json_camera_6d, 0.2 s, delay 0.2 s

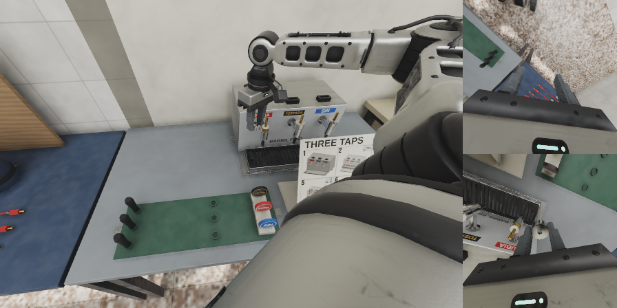R 73 -94 562, -1 69 73, -76 47 -45, 31. L -432 190 73, 0 68 74, -75 49 -45, 61. Base. Head -42 47. Camera 1341, 0 -68 -73
{"right": {"position": [0.073, -0.094, 0.562], "rotation": [0.646, 0.558, -0.521, -0.763, 0.466, -0.447], "gripper": 0.031}, "left": {"position": [-0.432, 0.190, 0.073], "rotation": [0.662, 0.553, -0.507, -0.750, 0.485, -0.450], "gripper": 0.061}, "base": [0.000, 0.000, 0.000], "head": [-0.726, 0.821]}

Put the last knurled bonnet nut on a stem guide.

{"right": {"position": [0.118, -0.148, 0.581], "rotation": [0.728, 0.504, -0.465, -0.686, 0.533, -0.495], "gripper": 0.000}, "left": {"position": [-0.432, 0.190, 0.073], "rotation": [0.662, 0.553, -0.507, -0.750, 0.485, -0.450], "gripper": 0.061}, "base": [0.000, 0.000, 0.000], "head": [-0.723, 0.821]}
